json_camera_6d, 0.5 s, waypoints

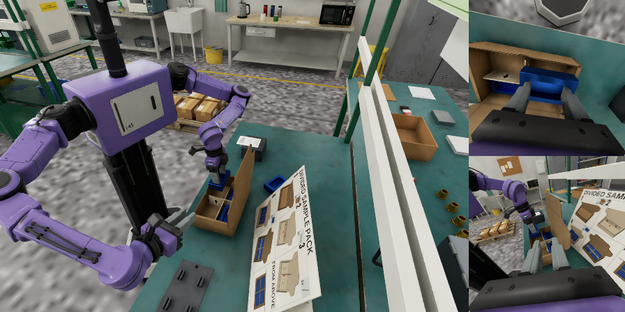R -133 169 686, 49 -33 81, 86 31 -40, 22. L -60 84 1005, 12 79 60, 31 -61 73, 60. Base. Camera 820, 0 -77 -63
{"right": {"position": [-0.133, 0.169, 0.686], "rotation": [0.124, -0.890, -0.438, 0.863, 0.315, -0.396], "gripper": 0.022}, "left": {"position": [-0.060, 0.084, 1.005], "rotation": [-0.942, -0.097, 0.322, 0.312, -0.607, 0.731], "gripper": 0.060}, "base": [0.000, 0.000, 0.000]}

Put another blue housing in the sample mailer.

{"right": {"position": [-0.133, 0.169, 0.687], "rotation": [0.123, -0.891, -0.438, 0.863, 0.314, -0.396], "gripper": 0.022}, "left": {"position": [-0.063, 0.092, 1.011], "rotation": [-0.944, -0.097, 0.316, 0.308, -0.604, 0.735], "gripper": 0.069}, "base": [0.000, 0.000, 0.000]}
